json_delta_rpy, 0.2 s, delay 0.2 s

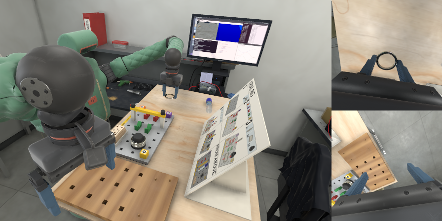R 628 -685 1277, 0 0 -100, -31 -95 0, 110. L 624 11 1143, 1 0 -100, 100 -6 1, 56. Base. Camera 817 -861 1581, -20 83 -52, 96 27 6

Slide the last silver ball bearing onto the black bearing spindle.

{"right": {"position": {"x": 0.3, "y": -0.2, "z": -0.3}}, "left": {"position": {"x": -3.6, "y": -46.9, "z": 12.7}, "grip": 0.41}}
